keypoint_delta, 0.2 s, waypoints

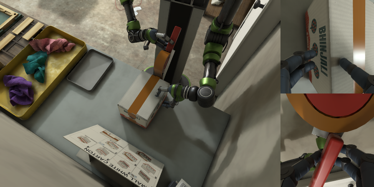R 156 808 676, 87 -1 -49, 11 98 16, 18, tips 0 -18 145, 12 23 148, -12 12 144. L 103 914 409, -57 82 7, -66 -51 56, 44, tips 0 31 145, 12 -30 147, -12 -30 147. Base. Camera 1062, -1 90 44, 100 1 0

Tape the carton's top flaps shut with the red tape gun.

R502510501502516502498484494t500528486i500466486m500474485 L498506501516513490497495506t500483497i500499500m500500500 B500500500
